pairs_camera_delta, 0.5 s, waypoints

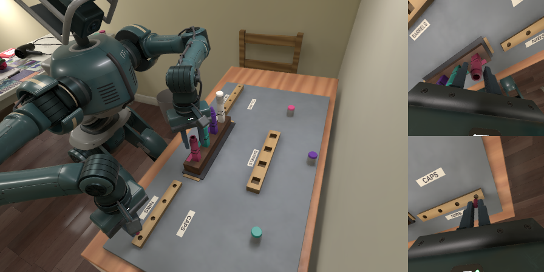R -170 224 570, 10 73 67, -58 59 -56, 10. L -29 17 694, 11 72 68, -95 27 -14, 35. Base. Camera 604, -11 -73 -67

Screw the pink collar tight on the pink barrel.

R: grip=-10 | L: position x=+0 y=+0 z=+0 rotation rx=-4.0 ry=-25.1 rz=-23.7 | base forward=+0 left=+0 turn_left=+0.0
